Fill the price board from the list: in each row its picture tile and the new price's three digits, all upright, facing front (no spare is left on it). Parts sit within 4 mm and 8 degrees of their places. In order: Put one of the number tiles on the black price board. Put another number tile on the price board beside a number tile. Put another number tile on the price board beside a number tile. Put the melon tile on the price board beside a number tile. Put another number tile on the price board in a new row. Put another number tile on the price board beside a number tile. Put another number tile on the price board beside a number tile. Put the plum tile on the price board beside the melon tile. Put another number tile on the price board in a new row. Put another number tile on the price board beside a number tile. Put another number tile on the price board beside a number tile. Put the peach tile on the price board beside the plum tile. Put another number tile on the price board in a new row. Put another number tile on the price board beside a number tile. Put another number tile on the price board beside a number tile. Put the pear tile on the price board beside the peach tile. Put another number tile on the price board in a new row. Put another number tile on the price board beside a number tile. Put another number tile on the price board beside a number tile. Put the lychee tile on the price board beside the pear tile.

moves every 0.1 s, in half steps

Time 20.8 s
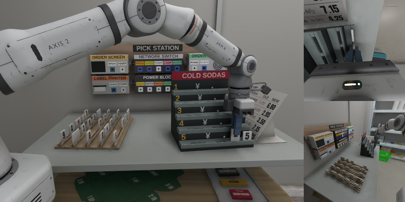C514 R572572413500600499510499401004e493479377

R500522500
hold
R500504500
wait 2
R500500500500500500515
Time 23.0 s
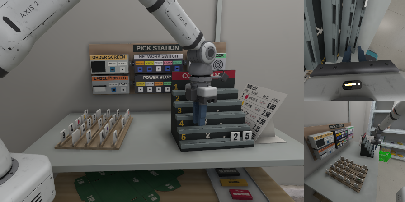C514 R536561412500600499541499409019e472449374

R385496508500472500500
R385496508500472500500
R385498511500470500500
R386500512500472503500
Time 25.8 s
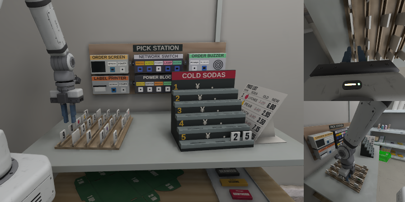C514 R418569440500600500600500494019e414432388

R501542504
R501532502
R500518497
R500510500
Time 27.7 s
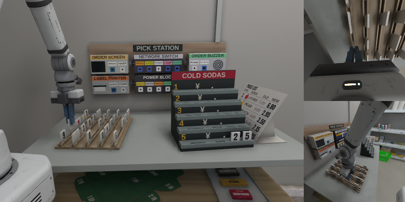C514 R420567438500600500600500490004e414432388

R545422455500526500500
R568428451500532500500
R589442453498536501500
R602458458500536500500
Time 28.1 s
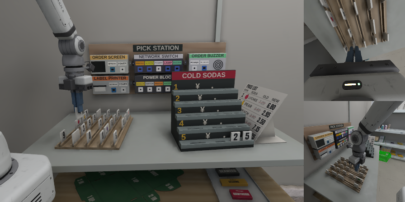C514 R434553429499600500595501468004e418424372

R609472463499536498500
R613480465499536498500
R617488469499536498500
R619496472499536498500
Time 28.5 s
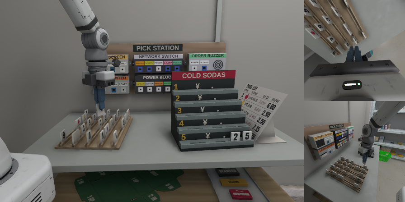C514 R457549422499600500584501445004e424423366

R619502475499536498500
R619506478499536498500
R620508479499534498500
R620512479499534498500
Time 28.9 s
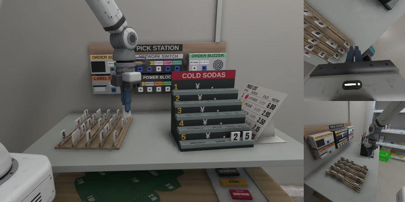C514 R481550417499600500568500427004e435426367

R620514482499536498500
R619518484499536498500
R620520485500536497500
R619522486500536497500
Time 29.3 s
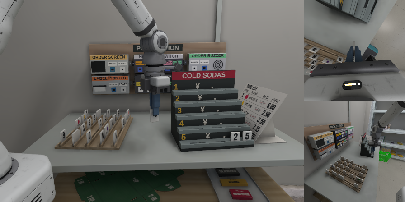C514 R505554413500600499547500412004e449432370

R619522486499536498500
R617524488500536500500
R617528491500536500500
R615530492500534497500
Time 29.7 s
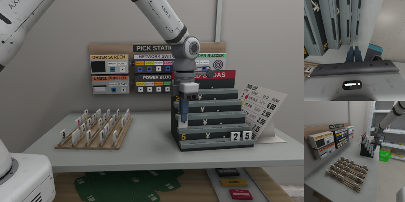C514 R528559411499600499523499403004e464441372

R615530495500528497500
R613532499502522499500
R608534501500512500500
R595534505
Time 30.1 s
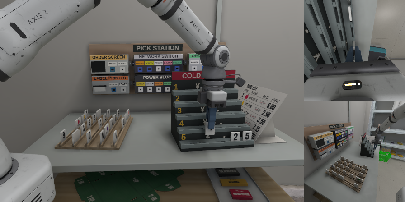C514 R551565410499600499510499401004e479456374

R569528509
R543522510
R519512510
hold
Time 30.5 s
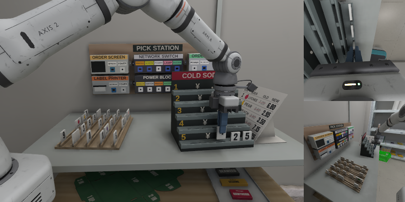C514 R559569412500600499511499401004e486466376

hold
hold
hold
R499506498
R497512500
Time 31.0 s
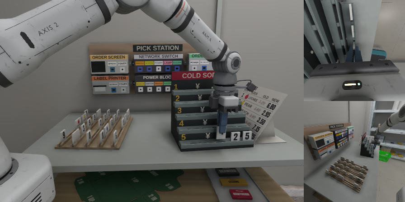C514 R558569412500600499511499401004e486466376

R497520500
R498524501
R500524500
R500520500
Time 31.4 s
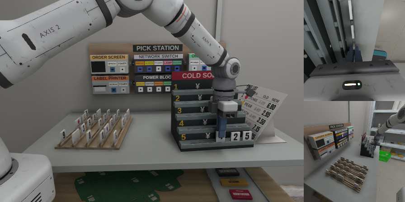C514 R558574412500600499511499401004e487468377

hold
hold
hold
hold
R500500500500500500515
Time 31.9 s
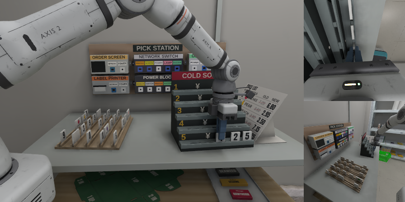C514 R558575412500600499511499401004e487468377

hold
hold
hold
R500496500
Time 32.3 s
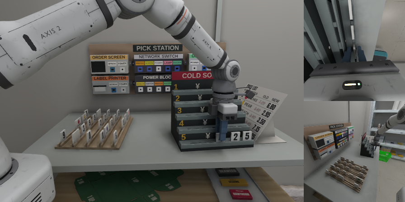C514 R558575412500600499511499401019e487468377

R500478500
R497460497
R485450492502494499500
R467454487500486500500
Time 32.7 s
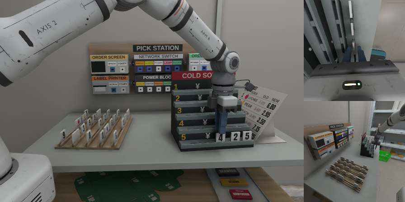C514 R556568411500600500513500401019e485464376

R437462489500476500500
R411470496500470500500
R395478502500468500500
R389484504500468500500
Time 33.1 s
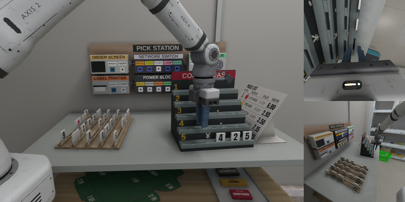C514 R538562411501600500533499406019e474450374

R389490507498468501500
R388492508498468501500
R389496510498468501500
R389498510501468502500
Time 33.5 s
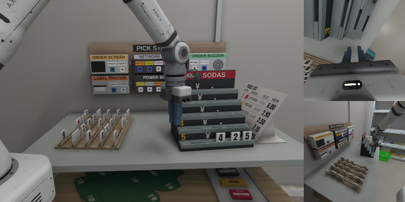C514 R516561413501600499554499416019e461440373

R389500510501468502500
R389500510501466502500
R389500513498466501500
R389502513498468501500
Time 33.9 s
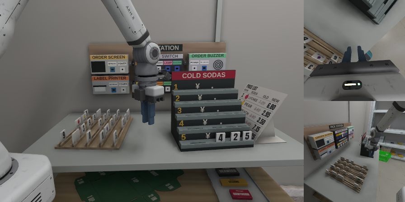C514 R493561415501600499572499431019e449433373

R389504513500468500500
R389506513501468502500
R389506513501468502500
R390506514500468503500
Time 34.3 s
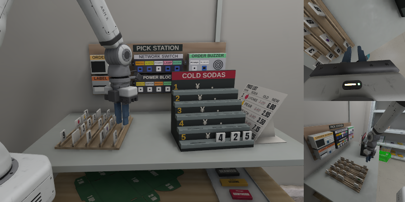C514 R470562418501600500586499449019e438429373

R389506513498468501500
R389508513500468500500
R389510513501466502500
R390512514501468502500
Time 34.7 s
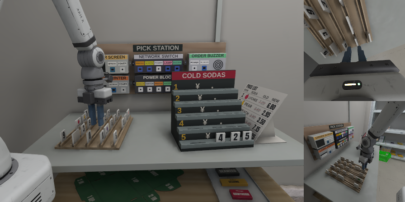C514 R448564420501600500595499470019e428427375

R398512515500468503500
R409514511498468501500
R433512508500472500500
R454510506501480502500
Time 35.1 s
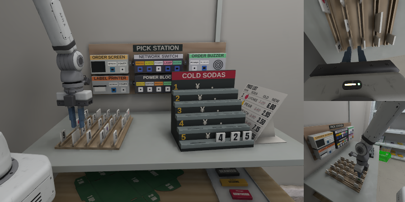C514 R431567423501600500599499490019e420427378

R479504503501490502500
hold
hold
hold
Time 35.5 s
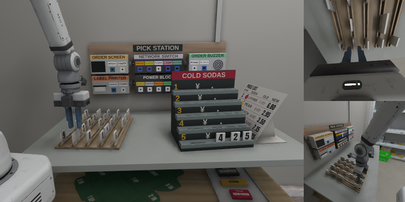C514 R430567423501600500600499493019e419427378

hold
R498520501
R497538500
R499542498
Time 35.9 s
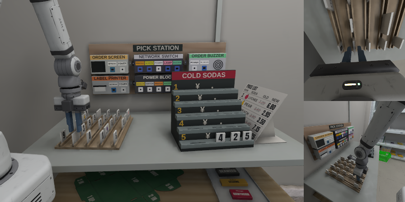C514 R429572423500600500600500493019e420429382

R500532500
R500518500
R500510500
R500504500
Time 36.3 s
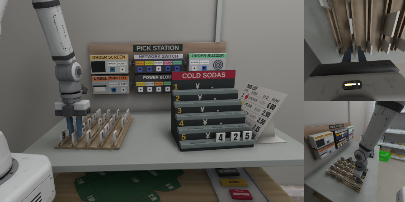C514 R429575423500600500600500493019e420431386

hold
hold
R500500500500500500481
hold
hold
